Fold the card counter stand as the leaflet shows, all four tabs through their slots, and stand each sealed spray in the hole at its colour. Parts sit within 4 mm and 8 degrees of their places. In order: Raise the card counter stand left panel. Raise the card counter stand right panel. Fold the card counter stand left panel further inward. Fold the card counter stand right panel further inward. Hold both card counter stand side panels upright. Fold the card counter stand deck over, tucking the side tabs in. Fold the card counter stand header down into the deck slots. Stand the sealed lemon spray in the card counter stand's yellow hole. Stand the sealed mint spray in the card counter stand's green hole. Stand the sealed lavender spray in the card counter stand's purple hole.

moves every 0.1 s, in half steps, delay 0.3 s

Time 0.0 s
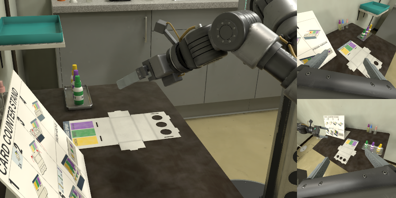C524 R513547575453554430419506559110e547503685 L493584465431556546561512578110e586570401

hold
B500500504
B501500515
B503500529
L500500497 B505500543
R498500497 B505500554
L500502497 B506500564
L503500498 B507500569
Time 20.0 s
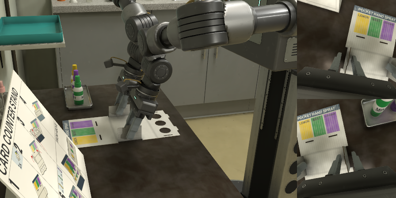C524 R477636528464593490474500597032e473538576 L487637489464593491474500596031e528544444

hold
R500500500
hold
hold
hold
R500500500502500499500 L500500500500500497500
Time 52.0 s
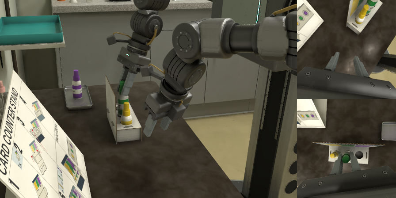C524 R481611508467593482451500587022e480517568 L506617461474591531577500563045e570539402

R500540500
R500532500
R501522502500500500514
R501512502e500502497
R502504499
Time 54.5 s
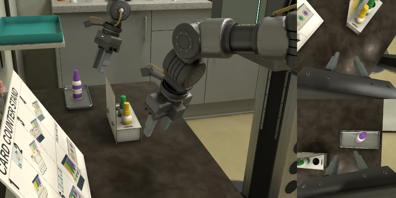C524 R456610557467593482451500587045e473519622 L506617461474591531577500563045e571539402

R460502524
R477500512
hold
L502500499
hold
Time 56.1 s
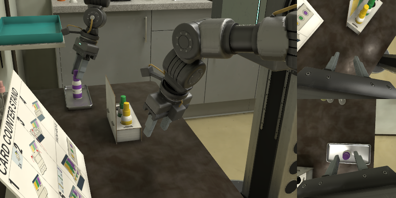C524 R437620564468593482451500587045e473527630 L506617461474591531577500563045e571539402

hold
R501498502500500500472
hold
R500500500
hold
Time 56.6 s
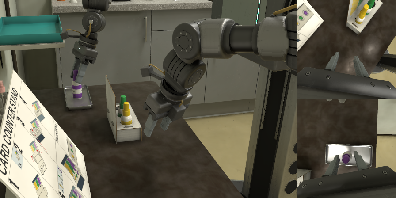C524 R436623563467593482451500587045e472530629 L506617461474591531577500563045e571539402

hold
hold
R500500500500500500493
R500500500500500500504
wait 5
R508476497
R517452493
R542450480 L500498500
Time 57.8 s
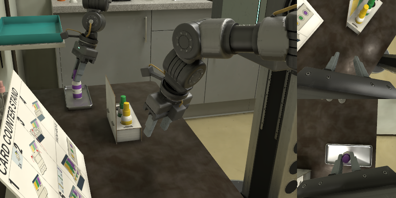C524 R436622563467593482451500587022e472530629 L506617461474591531577500563045e571539402

R569464465
R583476458e498470462
R586482455e497470448
R587484457e497472438
R586484455e499472430
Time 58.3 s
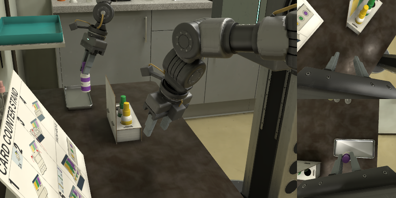C524 R447613558467593482451500587022e473524627 L506617461474591531577500563045e570539402

R580484447e500474418 L501500502
R572488436e504474403
R556492423e510480394
R540496415e514486399
R525498415
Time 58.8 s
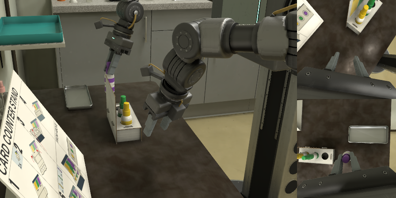C524 R470609545467593482451500587022e472516610 L506617461474591531577500563045e570539402

R515500425 L500498500
R509506444
R503510463
R502508482
hold
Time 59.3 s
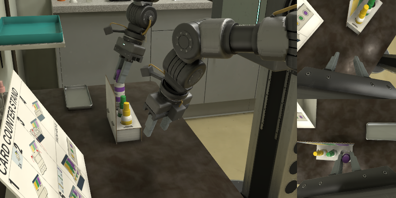C524 R478608524467593482451500587022e476514584 L506617461474591531577500563045e570539402

hold
hold
hold
hold
hold
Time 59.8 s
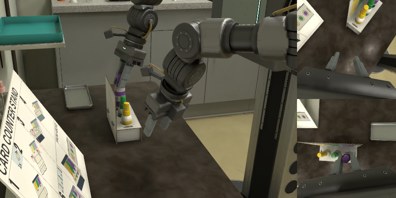C524 R478609520467593482451500587022e477515579 L506617461474591531577500563045e570539402

R501502502
R501506502
R500512500
R498516501
R500524503
R501530502
R500536500
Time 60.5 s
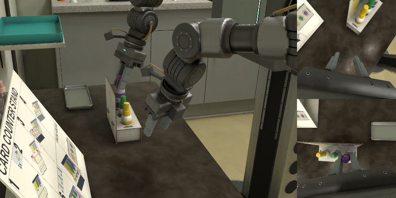C524 R478611520467593482451500587022e476516579 L506617461474591531577500563045e571539402

R502540499
R502534499
R501522502500500500514
R501510502
hold
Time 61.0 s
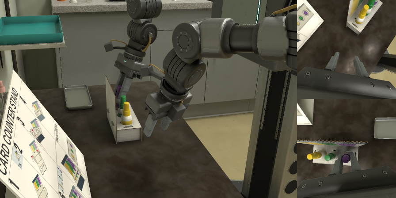C524 R478620520467593482451500587022e475524578 L506617461474591531577500563045e571539402

R500500500
hold
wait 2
R512472503
R527442510e513446501
R540426525e516428508
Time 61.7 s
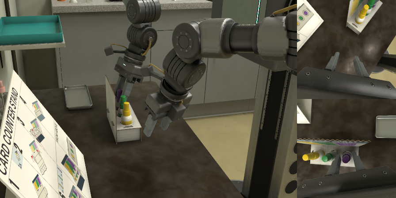C524 R478623521467593482451500587036e474526577 L506617461474591531577500563045e571539402

R550426543e517428517
R551438557e516436523
R544456562e515446524
R534468554e520446518
R528476542e523446508
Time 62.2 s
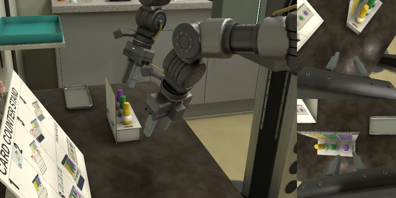C524 R486609526467593481451500587036e478513579 L506617461474591532577500563045e571539402

R516486523e517466503
R506496505
hold
hold
hold
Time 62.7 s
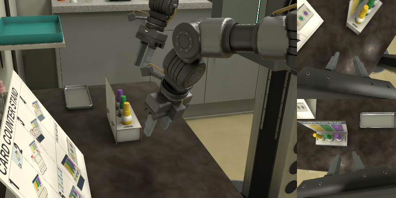C524 R495600538467593481451500587036e482499583 L506617461474591531577500563045e570539402

R501498502
hold
R500500500
hold
hold
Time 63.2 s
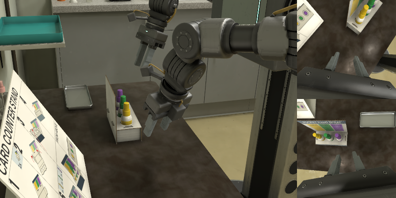C524 R495600538467593482451500587036e482499583 L506617461474591531577500563045e570539402

hold
hold
hold
hold
hold
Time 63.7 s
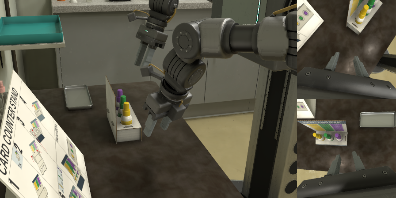C524 R495600538467593482451500587036e482499583 L506617461474591531577500563045e570539402

hold
hold
hold
hold
hold
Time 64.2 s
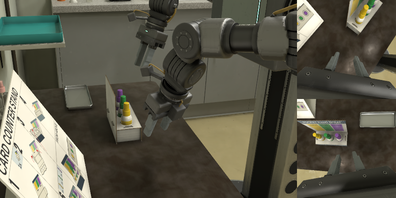C524 R495600538467593482451500587036e482499583 L506617461474591531577500563045e570539402

done
